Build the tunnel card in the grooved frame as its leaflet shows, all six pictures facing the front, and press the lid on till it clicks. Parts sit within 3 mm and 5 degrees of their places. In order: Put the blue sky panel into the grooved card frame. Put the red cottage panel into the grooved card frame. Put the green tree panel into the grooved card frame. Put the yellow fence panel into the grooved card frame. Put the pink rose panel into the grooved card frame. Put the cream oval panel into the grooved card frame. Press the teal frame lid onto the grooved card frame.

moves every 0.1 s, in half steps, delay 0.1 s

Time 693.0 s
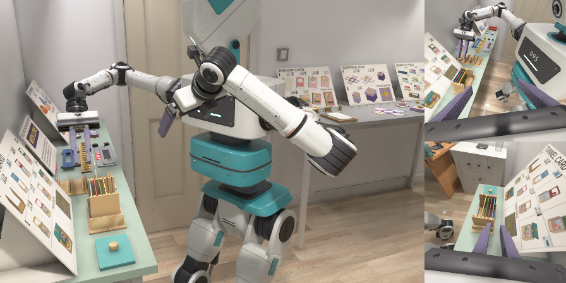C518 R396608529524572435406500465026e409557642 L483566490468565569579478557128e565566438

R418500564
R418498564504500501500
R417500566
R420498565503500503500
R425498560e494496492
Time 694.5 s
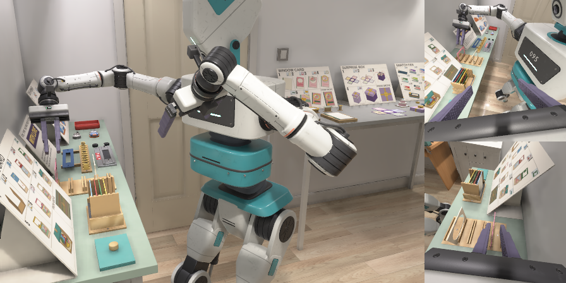C518 R365612553523575438406500465026e409558642 L483566490468565569579478557128e565566438

R505538489
R504526493
R501512496
hold
hold
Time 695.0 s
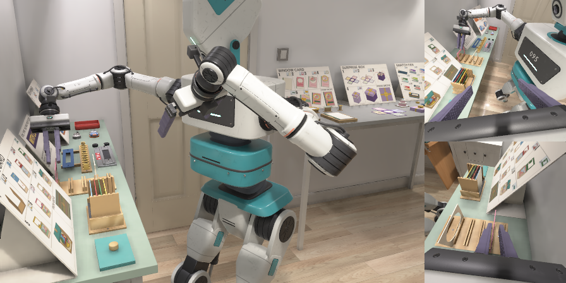C518 R366618551523575438406500465020e408558641 L483566490468565569579478557128e565566438

R500500500500500500480
hold
hold
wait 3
R500482500
R500458500
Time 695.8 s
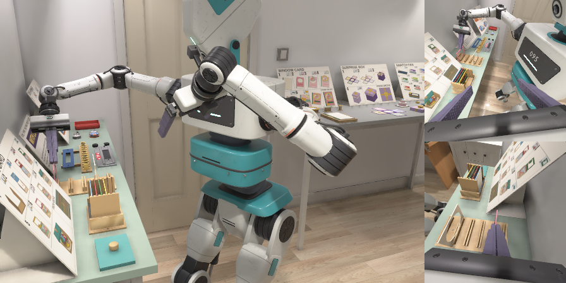C518 R366618551523575438406500465001e408558641 L483566490468565569579478557128e565566438

R500430500
R500410500
R502398499
R512400493e500478494
R540428476
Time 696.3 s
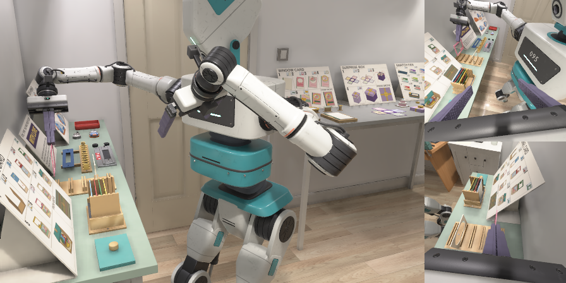C518 R367595551523575438406500465001e409553640 L483566490468565569579478557128e565566438

R568466457
R583488446502500501500
R591498442
R593500441502500501500
R593502441504500501500
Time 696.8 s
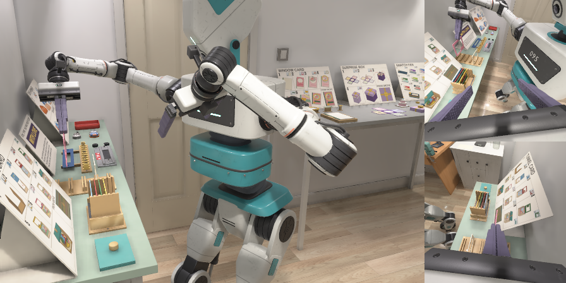C518 R389588536522576439406499466001e410551642 L483566490468565569579478557128e565566438

R593502441
R593502441502498501500e495462474
R591500440502498501500e494454463
R590502438502500501500e496444453
R578506435502500501500
